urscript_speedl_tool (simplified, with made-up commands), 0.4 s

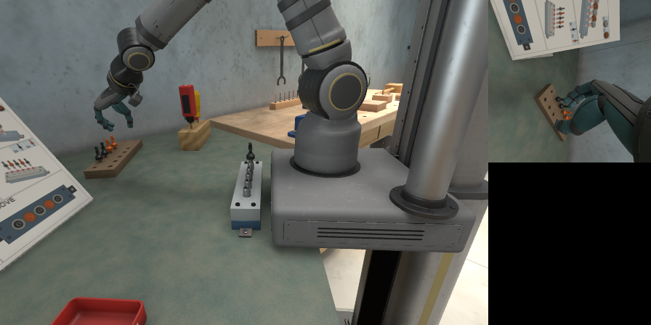R -327 146 618, -3 87 50, -100 0 -6, 35, tips 12 15 104, 21 63 106, 5 63 106. Base. Camera 1167, -2 39 92, 100 4 0

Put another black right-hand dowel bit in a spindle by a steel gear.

speedl(in_tool([-0.077, 0.194, 0.135, 0.16, -0.01, 0.30]), a=5)
rq_move(143)
set_thumb([0.000, 0.000, 0.000])
set_index([0.000, 0.000, 0.000])
set_middle([0.000, 0.000, 0.000])
set_base([0.000, 0.000, 0.000])
